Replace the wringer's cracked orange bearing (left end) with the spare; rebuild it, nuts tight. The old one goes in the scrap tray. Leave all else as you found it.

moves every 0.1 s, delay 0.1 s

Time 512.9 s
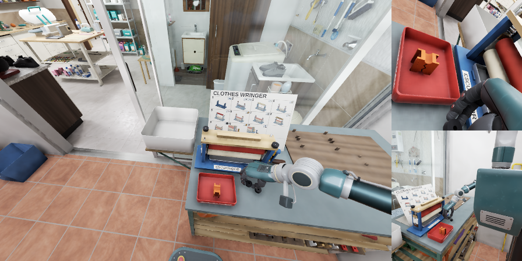C546 R556635310500600501416500554018t515529624i524561625m506562625r490540559l479540554e624555241

R489452507500458500500
R485447508500451500500r499501499l500501498e490483539
R484445508500449500500
R482446510500447499500
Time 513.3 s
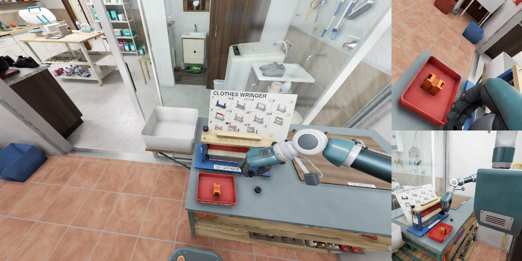C546 R551615312500600501400500497018t515529624i524561625m506562625r490541557l478541552e621549255

R479450512499446499500r500502499
R473459517499445499500e460482567
R467470522499445499500e449483569
R460481527500446499500e438487568
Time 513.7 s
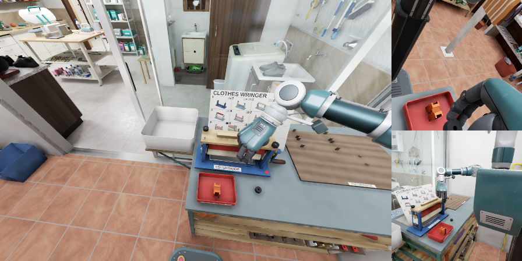C546 R543596318499600501430500428018t515529624i524561625m506562625r490543556l478542551e605542281

R455491531500447499500e429494563
R452497533500447499500e421492555
R451501532501448499500e416482543
R455501529501453499500e421482530
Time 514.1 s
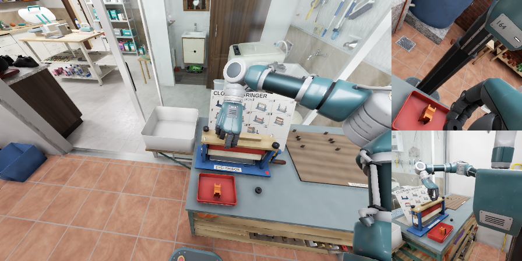C546 R526592331499600500499500400018t515529624i524561625m506562625r490543556l478542551e575537302

R462501525501459499500e433490519
R473502519501468499500e449494511
R482504513502477499500e465496506
R490504507502487499500e479497503
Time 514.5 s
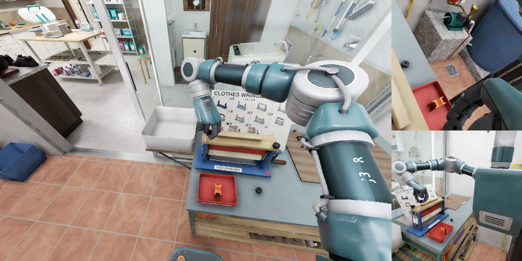C546 R513593341500600500550500413018t515529624i524561625m506562625r490543556l478542551e554533308

R496502502501494500500
hold
hold
hold
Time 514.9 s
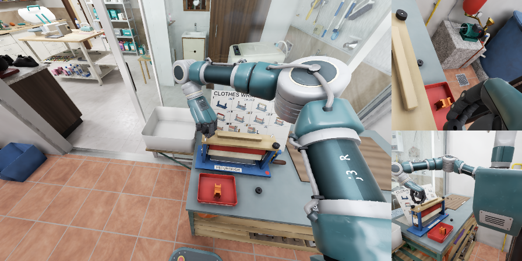C546 R511594342500600500557500418018t515529624i524561625m506562625r490543556l478542551e552533308

hold
R500507502
R501514504
R500515503
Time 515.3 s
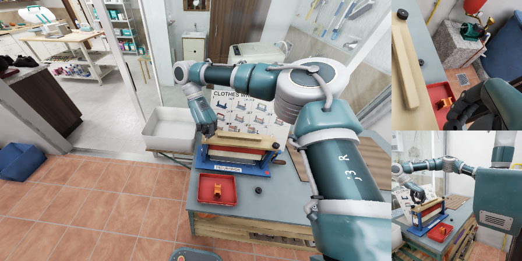C546 R512596343500600501557501418018t515529624i524561625m506562625r490543556l478542551e552535309

R499511500
R499507498
R499504497
R499503497
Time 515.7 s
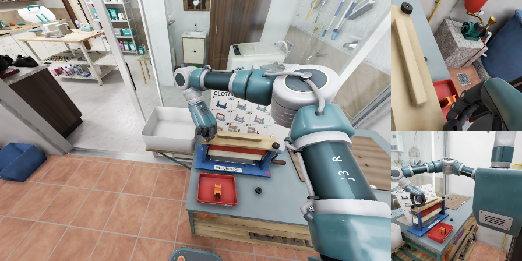C546 R512600343500600501557501418018t515529624i524561625m506562625r490543556l478542551e552537309

R498503497
R499504498
R499503499
R499502499
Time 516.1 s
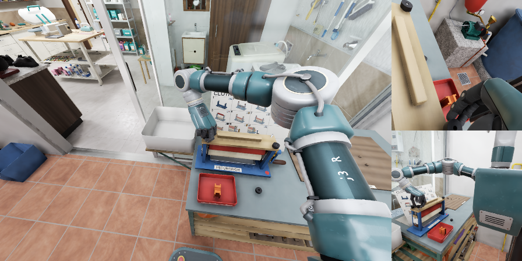C546 R511602343500600501557501418018t515529624i524561625m506562625r490543556l478542551e552538309

hold
R499500499
hold
hold
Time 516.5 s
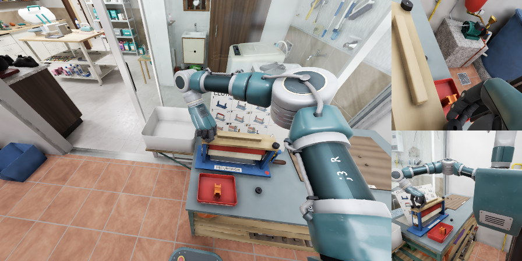C546 R511602343500600501557501418018t515529624i524561625m506562625r490543556l478542551e552538309

hold
hold
R499502499500501500500
R499503499500503500500
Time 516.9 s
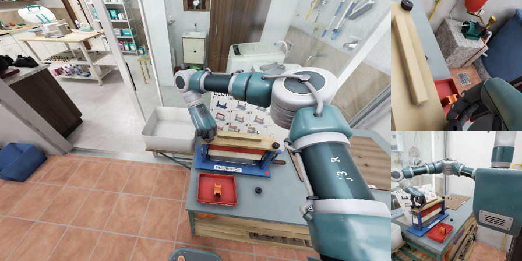C546 R511602343500600500556501417018t515529624i524561625m506562625r490543556l478542551e552538309

R499504499500506500500t500514496i499493498
R499504499500510500500e499503501
R499503499500518500500e503504500
R499501499500528500500m500493497
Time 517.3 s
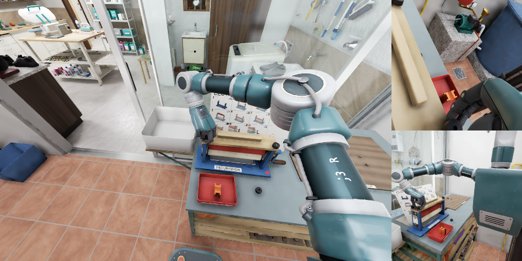C546 R511604343500600500543500410018t514529624i524561625m506563625r490543556l478542551e553539309

R499500499500541500500e517506498
R499499500500551500500
R499499500500557500500t503513497e536503492
R499499500500558501500e544500487
